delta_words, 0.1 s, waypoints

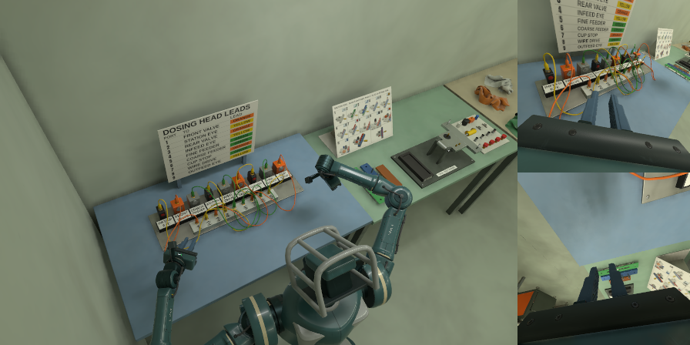R 406 1242 957, 37 91 20, -46 -1 89, 20. L -181 1244 659, 21 40 89, 97 0 -23, 20. Base. Camera 1451, 5 77 63, 100 -7 0

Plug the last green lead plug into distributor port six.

done
